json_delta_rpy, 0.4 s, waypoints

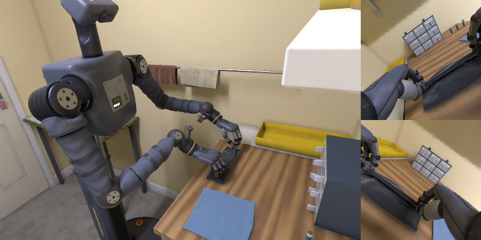R 487 55 180, 31 9 -95, 95 -6 31, 0, tips 16 45 122, 22 58 126, 5 56 124, -13 52 122, -28 55 110. L 529 250 181, 26 -19 -95, -91 26 -31, 0, tips 16 -48 121, 22 -60 125, 5 -57 124, -12 -54 122, -27 -56 109. Base. Camera 608 -653 768, -32 84 -44, 95 31 -8

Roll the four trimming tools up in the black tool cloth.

{"right": {"position": {"x": -10.2, "y": 1.2, "z": -1.3}, "rotation": {"roll": -0.4, "pitch": -1.3, "yaw": 0.0}, "thumb": {"thumb_x": 0.1, "thumb_y": 5.5, "thumb_z": -2.4}, "index": {"index_x": -0.9, "index_y": -8.9, "index_z": -3.1}, "middle": {"middle_x": 0.1, "middle_y": -0.5, "middle_z": -0.2}, "ring": {"ring_x": 0.0, "ring_y": -0.1, "ring_z": 0.0}, "little": {"little_x": 0.1, "little_y": 0.0, "little_z": 0.0}}, "left": {"position": {"x": -11.7, "y": 2.7, "z": -1.3}, "rotation": {"roll": -0.4, "pitch": -1.0, "yaw": 0.0}, "thumb": {"thumb_x": 1.8, "thumb_y": -17.3, "thumb_z": -8.9}, "index": {"index_x": -1.6, "index_y": 15.0, "index_z": -6.0}, "middle": {"middle_x": 0.1, "middle_y": 3.8, "middle_z": -1.8}, "ring": {"ring_x": 0.0, "ring_y": 0.1, "ring_z": 0.0}, "little": {"little_x": 0.1, "little_y": 0.0, "little_z": 0.0}}}
